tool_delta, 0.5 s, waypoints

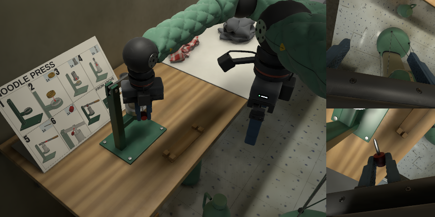R -59 616 635, -1 100 -1, 99 1 17, 19. L 196 445 446, 0 100 0, 42 0 91, 110. Base. Camera 821, 0 68 73, 100 0 0

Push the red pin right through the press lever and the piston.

R568525427499500424490 L500500500 B500500500
